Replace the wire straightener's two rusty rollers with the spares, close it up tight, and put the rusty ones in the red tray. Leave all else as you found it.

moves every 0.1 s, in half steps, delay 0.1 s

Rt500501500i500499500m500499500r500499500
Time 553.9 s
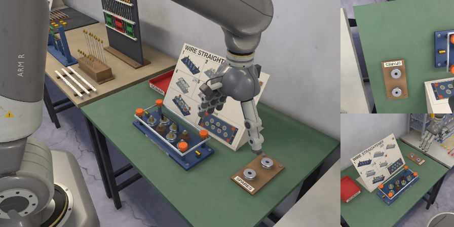C537 R533610386500600500452500587152t500408676i530590678m500590678r470590678e454501343

R495504507500524500500t500509500i500491500m500491500r500491500
R486510516500560500500t500512500i500488500m500488500r500488500
R480516522500582500500t500511499i500489499m500489499r500489499
R478516522500586500500t500508499i500490499m500490499r500490499
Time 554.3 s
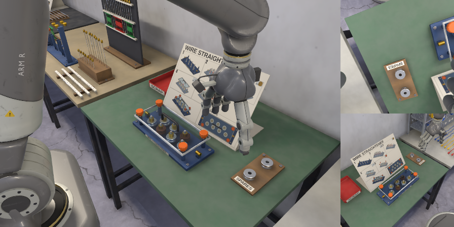C537 R531612389500600500488500599136t500419676i530578678m500578678r470578678e453501345

R478516522500586500500t500507500i500489500m500489500r500489500
R480516522500586500500t500507500i500488500m500488500r500488500
R480516522500586500500t500507500i500488500m500488500r500488500
R478516522500586500500t500507500i500488500m500488500r500488500
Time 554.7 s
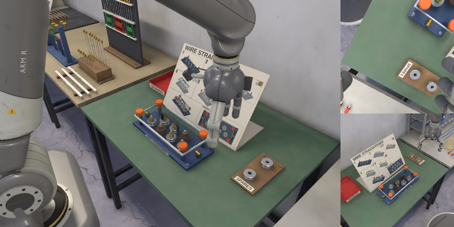C537 R526616393500600500552500585115t500426676i530565678m500565678r470565678e452501347

R478516522500586500500t500508499i500488500m500488500r500488500
R478516524502588500500t500508499i500488500m500488500r500488500
R478516524502590500500t500509499i500488500m500488500r500488500
R478516522500590500500t500510500i500488500m500488500r500488500
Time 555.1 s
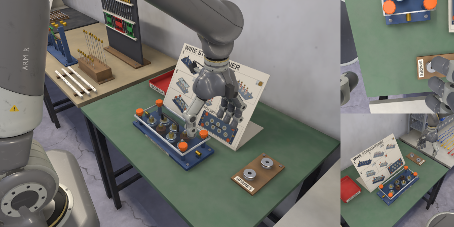C537 R521620399500600500594500534092t500435676i530551678m500551678r470551678e451501350

R478516522500588500500t500511500i500488500m500488500r500488500
R478516524500590500500t500512500i500488500m500488500r500488500
R478516524500590500500t500511500i500488500m500488500r500488500
R478518524500588498500t500512500i500495500m500495500r500495500
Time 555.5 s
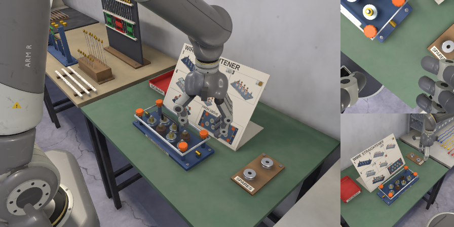C537 R516623404500600500594500466066t500447676i530537678m500537678r470537678e450502354

R476518525500588498500t500512500i500495500m500495500r500495500
R475520527502590500500t500512500i500497500m500497500r500497500
R475522527502590500500t500512500
R477522527500588500500t500503500i500498500m500498500r500498500
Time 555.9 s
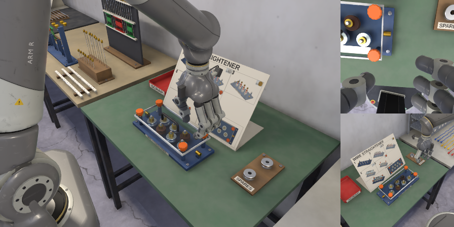C537 R511628409500600500551500414048t500460676i530532678m500532678r470532678e448502358

R477522527500590500500t500510498i500493499m500493499r500493499
R478522522500592500500t500501500i500499500m500499500r500499500
R482524520500594500500t500511498i500495499m500495499r500495499
R484524518500596500500t500501501i500503501m500503501r500503501
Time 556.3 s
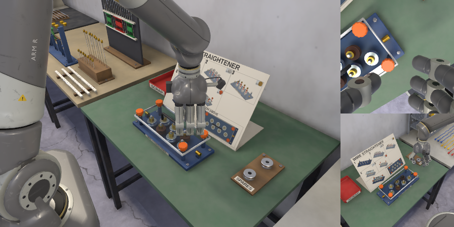C537 R506633415500600500483500401039t500466675i530528678m500528678r470528678e447504364

R486524516500596500500i500503500m500503500r500503500
R487524513500598498500
R489524509500600498500i500502500m500502500r500502500
R493520507500582500500e472514541
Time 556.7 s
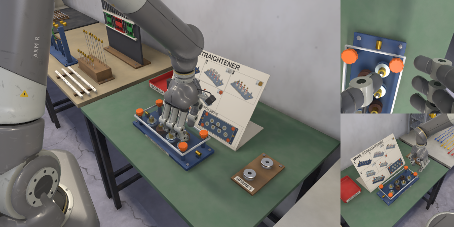C537 R503639418500600500420500440041t500467676i530531678m500531678r470531678e444506371

R498514502500556500500e459518552
R498510502500538500500e453522555
R500510500500532500500e451526555
R500510500500532500500e451532555
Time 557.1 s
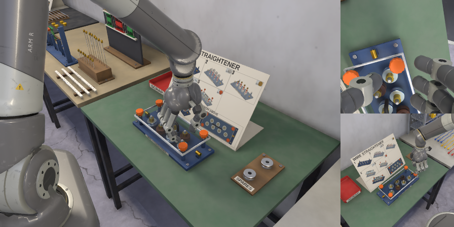C537 R503641418499600500404499472041t500467676i530531678m500531678r470531678e434511383

R500510502500530498500e453534553
R500510502500518498500e468526539
R500510500e486516524
R500508498e495508511
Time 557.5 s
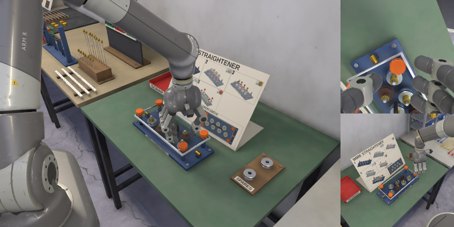C537 R503644419500600500401500486041t500467676i530531678m500531678r470531678e427517392

R500504498e500504502
Re502500500
hold
R500504500
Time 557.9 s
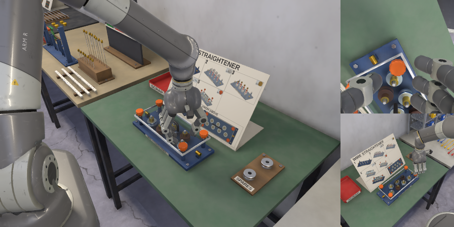C537 R503644418500600500401500486041t500467676i530531678m500531678r470531678e427517392

R498524502e494522525
R498546502e487544550
R498556502e487552554
R498554502e493548545
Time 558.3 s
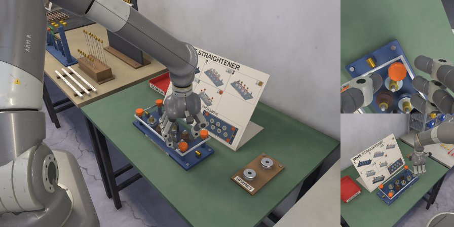C537 R503653419500600499401500486041t500467676i530531678m500531678r470531678e425525400

R500538500502500500500e495536533
R500520498e496522519
R500508498e497510508
hold
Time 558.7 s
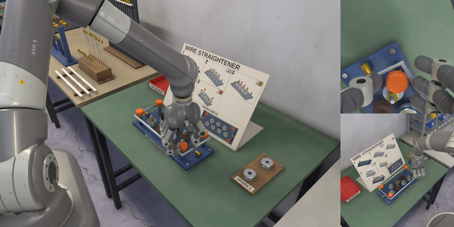C537 R503658419500600500401500486041t500467676i530531678m500531678r470531678e424531405

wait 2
Rt500509500i500492500m500492500r500492500
Rt500512500i500488500m500488500r500488500
Ri500488500m500488500r500488500
Rt500503499i500499500m500499500r500499500
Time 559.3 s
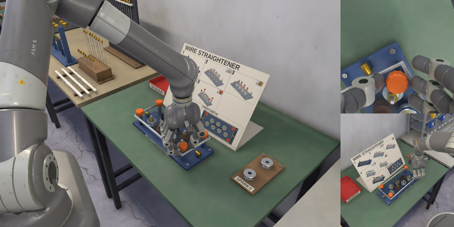C537 R503658419500600500401500486028t500473676i530524678m500525678r470524678e424530405

Rt500508497i500500499m500497498r500500499
Rt500513494i500498498m500494497r500498498
R500500500500480500500t500514494m500493497
R498498500500442500500t500516494i500494498m500490497r500494498
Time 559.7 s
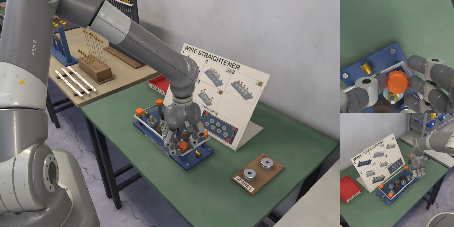C537 R503658419500600500401500484027t500475675i530521677m500525678r470521677e425530405

R498498500500410500500t500514495i500496499r500496499
R496498500500392500500m500489497
R496498498500384500500
R498498498500382500500
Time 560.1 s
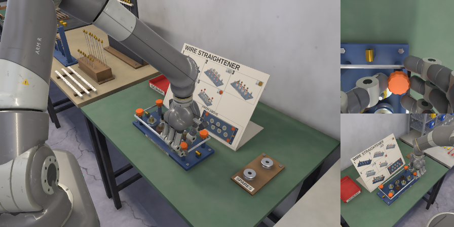C537 R503658419500600500435500424026t500476675i530516676m500526678r470516676e433523398

R498498498500382500500
R498498498500380500500
R498498496500382500500
R500498496502382500500
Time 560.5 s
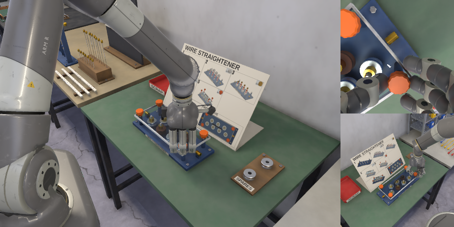C537 R503658419500600500519500402026t500476675i530516676m500526678r470516676e441517390

R500498498502382502500
R502498498500380502500
R502498498500380500500
R502498498502382500500
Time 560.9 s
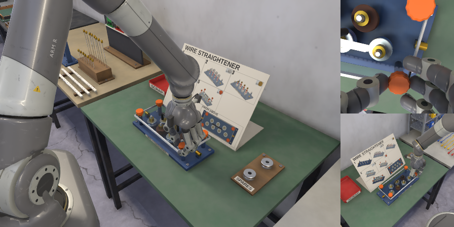C537 R502658419500600500589500454026t500477675i530516676m500526678r470516676e449514383

R502498500502382500500
R504498500500382500500t500513496m500487497
R504498502500382500500
R502498502500382502500
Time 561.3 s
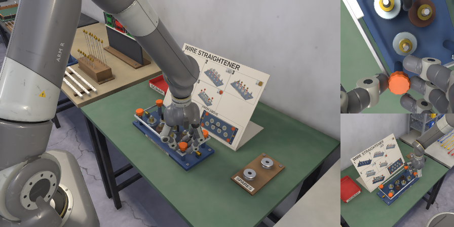C537 R502658419501600500591500541026t500477675i530516676m500526678r470516676e456513376

R502498504500382502500
R502498504500384500500
R502498504502382500500
R500500504500382502500
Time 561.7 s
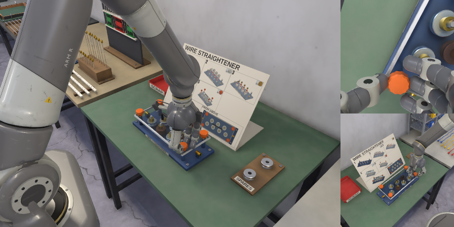C537 R503658418500600500525500597026t500476676i530516676m500526678r470516676e463512370

R500500504500382502500
R499500506500382500500
R498500504500382500500
R496500504500386500500e522504482
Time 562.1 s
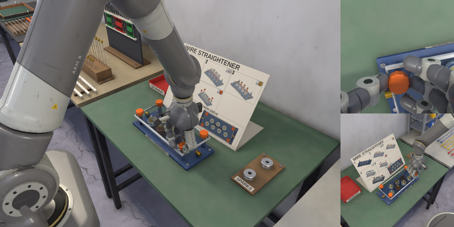C537 R503658419500600500440500580026t500476676i530516676m500526678r470516676e469513365

R496500504500388500500
R496500502500388500500
R496500502500386500500
R494500503500386500500
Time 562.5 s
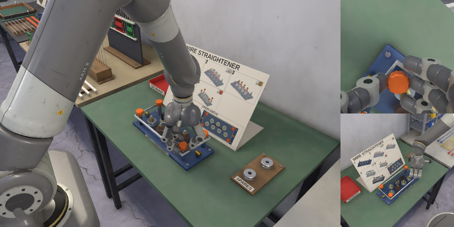C537 R503658419500600500400500507026t500476676i530516676m500526678r470516676e475514360

R494500501500402502500
R496500500500446502500
R496500500500484500500
hold
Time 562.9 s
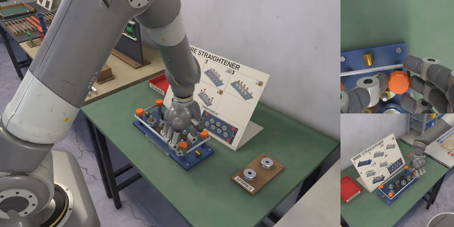C537 R503658419500600500412500452026t500476676i530516676m500526679r470516676e479516357

R494500501500500500500
R500500500
hold
Ri500498500m500486496r500498500
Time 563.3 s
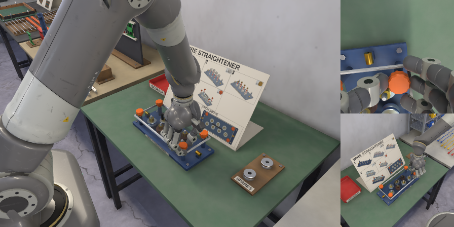C537 R503658419500600500412500452026t500477676i530515676m500526679r470515676e479516357

hold
Rt500510497i500499500m500489497r500499500
R496500498500506500500t500503499i500501500m500496499r500501500
R494500499500516500500t500499500i500502500m500501500r500502500
R494500499500540500500t500498500i500504500m500502500r500504500
R496500500500568500500t500498499i500505500m500504500r500505500
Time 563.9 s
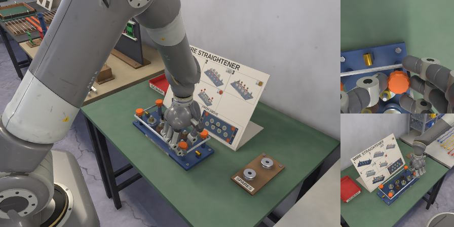C537 R503658419500600500408500460029t500474676i530516676m500527679r470516676e477515358

R498500498500592500500t500497499i500505500m500505500r500505500
R500500498500606500500t500494499i500510501r500510501
R500500498500612500500t500494500i500509502m500501500r500509502
R500500500500612500500i500508502r500508502
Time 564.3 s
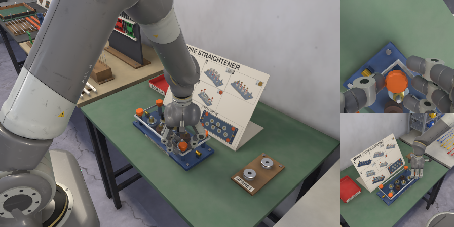C537 R503658419500600500405500531038t500470676i530524676m500531679r470524676e472514362

R500498500500612500500t500498500m500499499
R500498500500612500500i500503501r500503501
R500500500500612500500
R500500500500614500500t500501500
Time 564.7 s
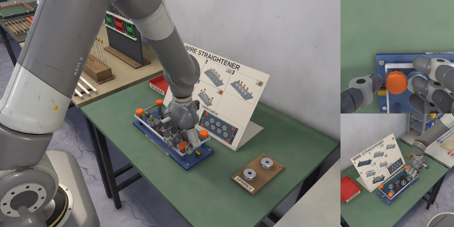C537 R502658419500600501461500592040t500467676i530530678m500530678r470530678e466513367

R502500500500616500500
R500500500500616500500
R500498500500616500500
R500498500500616500500
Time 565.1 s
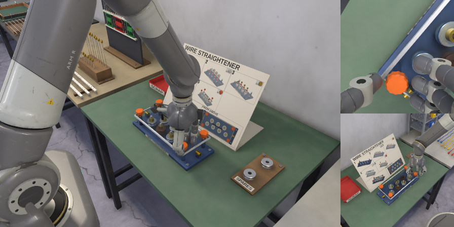C537 R503658419500600500547500588039t500467676i530530678m500530678r470530678e460512373

R500500500500616500500
R500500500500616500500e467504532
R500500500500616500500
R500500500500616500500
